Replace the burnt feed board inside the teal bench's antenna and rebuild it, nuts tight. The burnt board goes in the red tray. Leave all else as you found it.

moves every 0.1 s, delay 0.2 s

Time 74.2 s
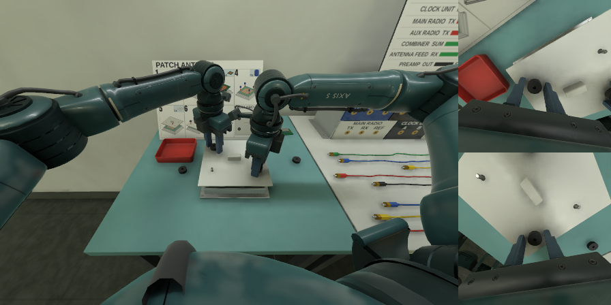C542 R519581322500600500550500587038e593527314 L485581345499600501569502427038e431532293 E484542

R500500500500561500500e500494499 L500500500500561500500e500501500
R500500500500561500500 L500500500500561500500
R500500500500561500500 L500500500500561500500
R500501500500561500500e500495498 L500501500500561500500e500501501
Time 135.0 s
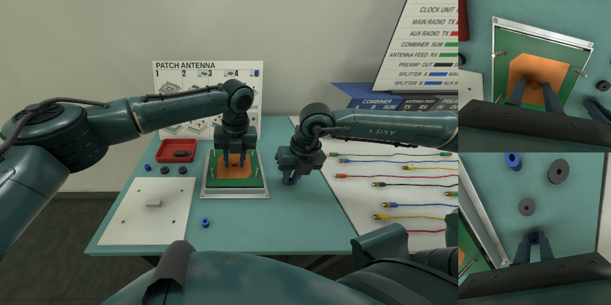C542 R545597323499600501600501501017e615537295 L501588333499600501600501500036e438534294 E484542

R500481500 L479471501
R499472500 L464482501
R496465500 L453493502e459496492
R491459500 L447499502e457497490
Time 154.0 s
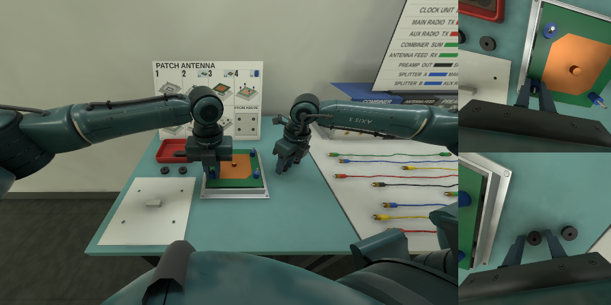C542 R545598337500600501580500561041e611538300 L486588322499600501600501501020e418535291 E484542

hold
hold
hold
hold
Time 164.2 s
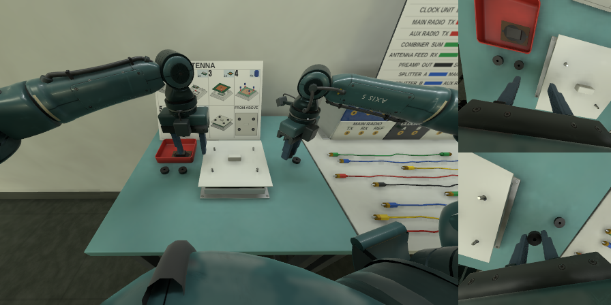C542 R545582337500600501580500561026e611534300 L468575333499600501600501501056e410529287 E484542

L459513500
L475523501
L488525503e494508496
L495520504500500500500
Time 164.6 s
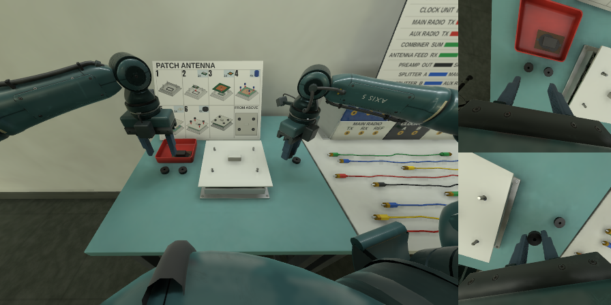C542 R545582337500600501580500561026e611534300 L447577332499600501600501502056e396532279 E484542

L498511504
L500506503
L500503501
L500501500
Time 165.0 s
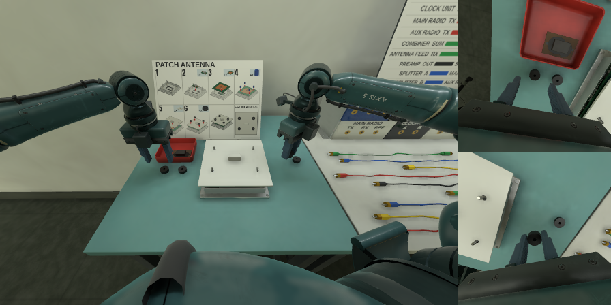C542 R545582337500600501580500561026e611534300 L444585333499600501600501502056e395534278 E484542

L500500500
hold
L500500500500500500488
L500507500
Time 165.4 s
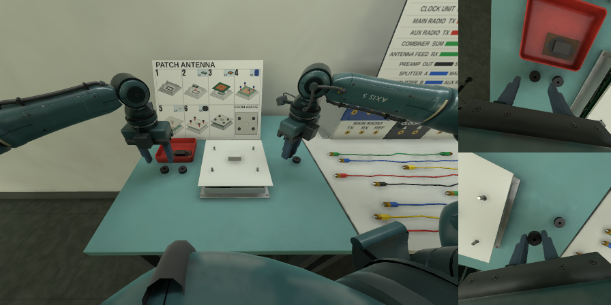C542 R545582337500600501580500561026e611534300 L444585334499600501600501502056e395535278 E484542

L500516500
L500523500
L499525500
L500520499
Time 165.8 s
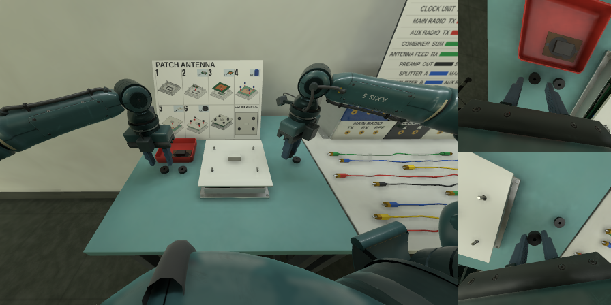C542 R545582337500600501580500561026e611534300 L444590334499600501600501502044e395536278 E484542

L500514500
L500507500
L500504500
hold
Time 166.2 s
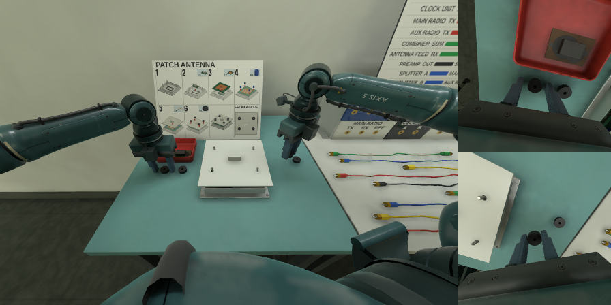C542 R545582337500600501580500561026e611534300 L444597334499600501600501502044e395540278 E484542

hold
R500492500500495500500 L500501500500500500476
R498483499500489500500
R494474497500482500500
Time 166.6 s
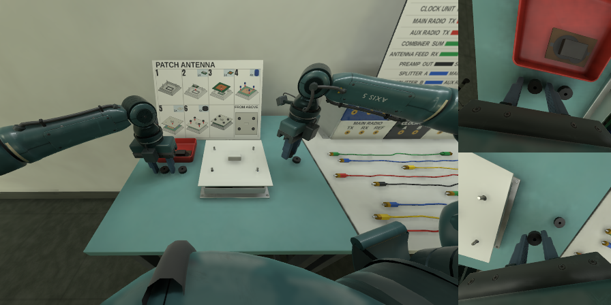C542 R545581337500600501579500561026e611534300 L444598334499600501600501502044e395541278 E484542

R489469493500478499500
R479469487500478499500
R469474480499480500500e482483515 L500499500
R462484476499481500500 L500492500
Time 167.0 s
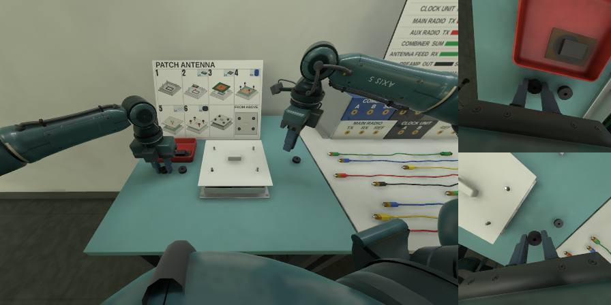C542 R542570335500600501560499580026e609531302 L444598334499600501600501502025e394541278 E484542

R461494474500482500500 L500483500
R464502477500484500500 L501471501
R470505483500488501500 L503462501
R480508491499493501500 L509455502
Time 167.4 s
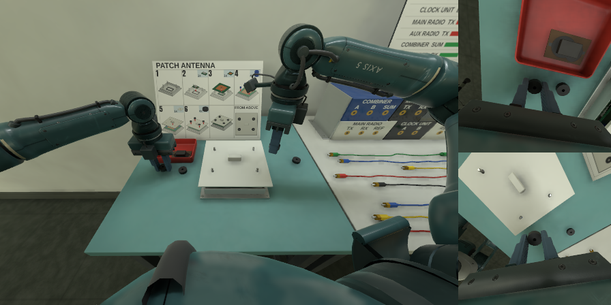C542 R527565325501600501536499593026e600526309 L444594334499600501600501502025e395540278 E484542

R489511497 L517453504e515475508
R496509501500499500500 L527457506e524475513
R499505501 L537464508e531479516
R499502500 L544475509e537485518
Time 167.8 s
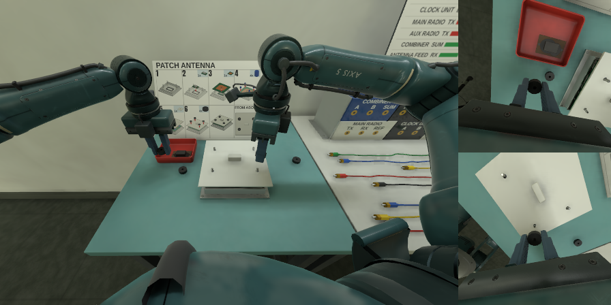C542 R519569322500600500528500596026e593526314 L449575335499600501600501502025e398531280 E484542

L549484510e542489518
L551493511e545494517
L550498511e546497515
L544502510e541500511
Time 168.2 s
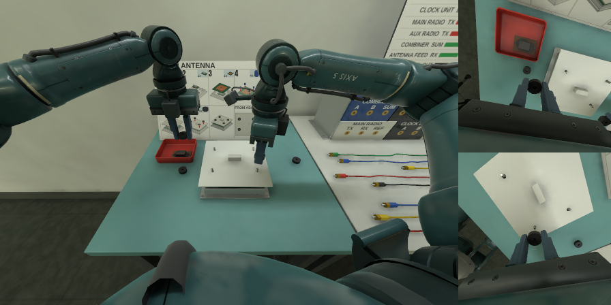C542 R519570322500600501528499596026e592526314 L468565339499600500600501502025e413524287 E484542

L536504509e536500508
L522509508
L509511507
L501510505
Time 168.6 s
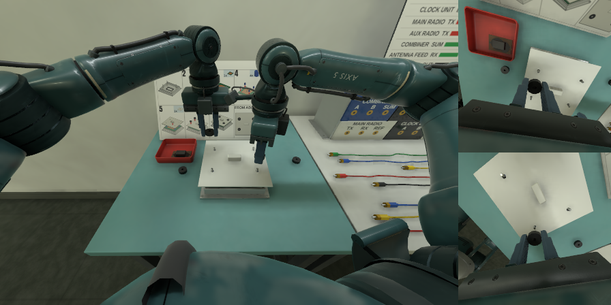C542 R519570322500600501528499596026e592526314 L485566343499600501600501502025e431524292 E484542

L499506502
hold
hold
hold
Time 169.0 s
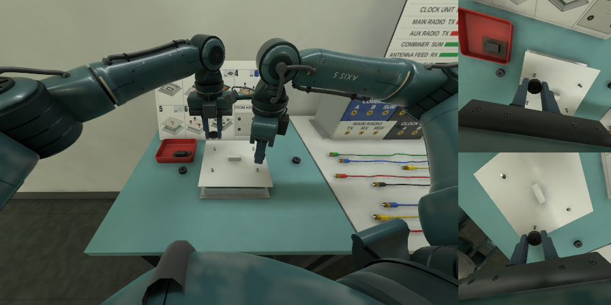C542 R519570322500600501528499596026e592526314 L486570345499600501600501502025e433526293 E484542

R500506500 L500506500
R500512500 L500513500
R500517500 L500518500
R501517500e503503499 L499518499
R501515500e503503499 L499516499
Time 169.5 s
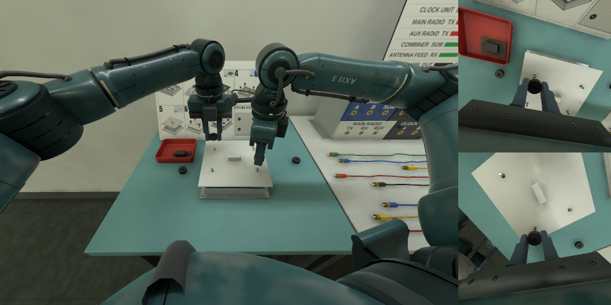C542 R519572322500600501528499596026e593527314 L485572345499600501600501502025e433527293 E484542

R500512500 L500512499
R500509499 L500509500
R500507500 L500507500
R500505500 L500505500
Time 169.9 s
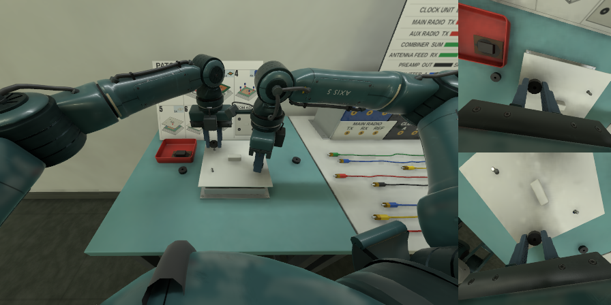C542 R519578322500600501528499596026e593529314 L485579345499600501600501502025e432531293 E484542

R500505500 L500505500
R500504500 L500504500
R500503500 L500503500
hold
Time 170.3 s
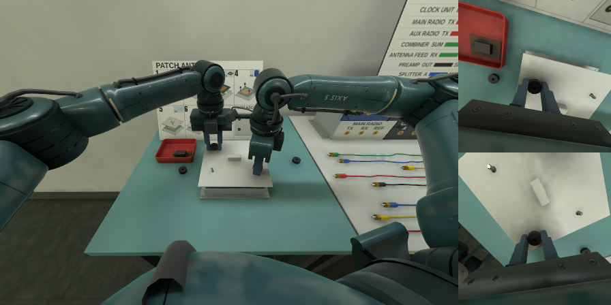C542 R519581322500600501528499596026e593530315 L485582345499600501600501502025e431532293 E484542

hold
R500501499500516500500 L500503500500516500500
R500501499500533500500 L500503500500534500500
R500501499500547500500 L500503500500547500500e499502500
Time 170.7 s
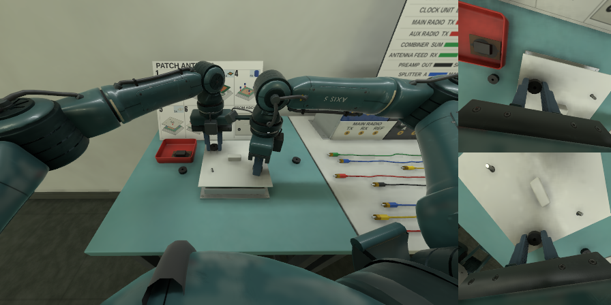C542 R519581322500600501529499596026e593531315 L485582345499600501600501500025e431532294 E484542

R500501499500553500500 L500503500499553500500
R500502499500556500500e500495499 L500503500500556500500
R500502499500557500500 L500503500500557500500
R500501499500557500500 L500503500500557500500e501501501
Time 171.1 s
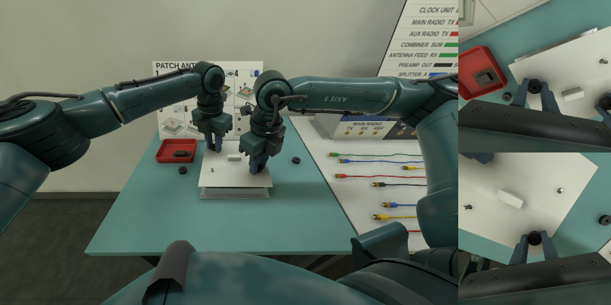C542 R519581322500600501583500556026e593530315 L485582345499600501578501437025e431533294 E484542

R500501499500557500500 L500503500500557500500
R500501499500557500500e500495499 L500503500500557500500
R500501500499557500500 L499503500500557500500
R500502500499557500500 L499503500500557500500
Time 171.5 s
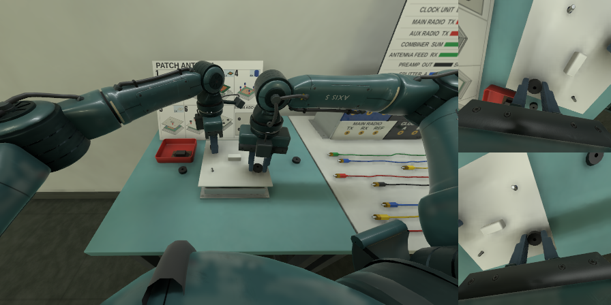C542 R519581322500600501598500478026e594529314 L485582345499600501508501400025e431533294 E484542

R500502500500557500500 L500503500500557501500e501499500
R500501500500557500500 L500503500500557501500
R500501500500553500500e499494499 L500503500500553500500
R500501500500534500500 L500503500500535500500
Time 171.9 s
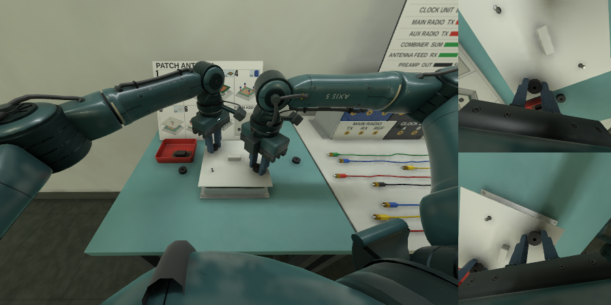C542 R519581322500600501551501414026e594527314 L485582345499600501433500426025e431534294 E484542

R500501500500513500500
hold
hold
R500501500500495500511 L500502500500496500513
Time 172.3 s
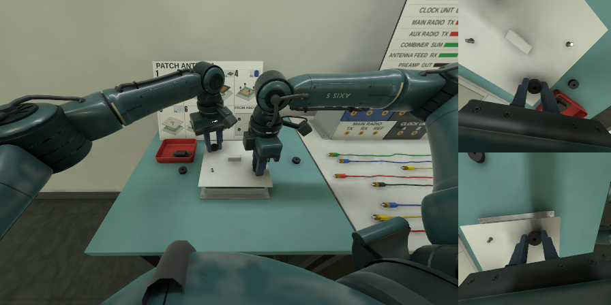C542 R519582322500600501513501401026e594526314 L485582345499600501409500458025e431534294 E484542

R500501500500487500500 L500501500500488500500
R500501500500468500500 L500501500500469500500
R500499500500450500500 L500498500500450500500
R500499500500441500500e500502501 L500498500500441500500e501496499
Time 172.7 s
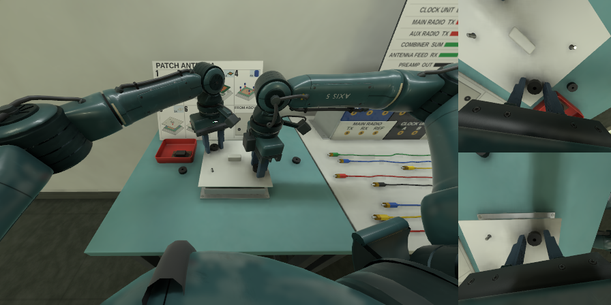C542 R519582322500600500526501404037e594526313 L485582345499600501415500447038e431534294 E484542

R500499500500440500500 L500499500500439500500
R500500500500439500500 L500499500500439500500
R500500500500439500500e500503501 L500499500500439500500e500498499
R500500500500439500500 L500500500500439500500
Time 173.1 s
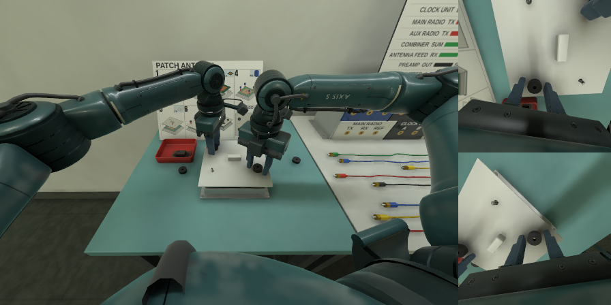C542 R519581322500600501589501455037e594527314 L485582345499600501483501401038e431533294 E484542

R500500500500439500500 L500500500500439500500
R500501500500439500500 L500500500500439500500e501497500
R500500500500439500500 L500500500500439500500
R500499500500439500500e501501500 L500500500500439499500
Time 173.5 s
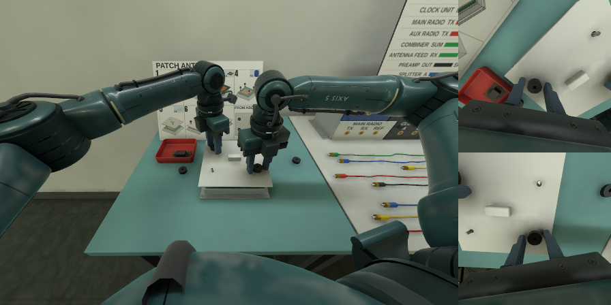C542 R519582322500600501592500540037e594529314 L485582345499600501565501424038e431533294 E484542

R500500500500443500500 L500501500500443499500
R500500500500463500500 L500500500500463500500
L500500500500485500500
hold
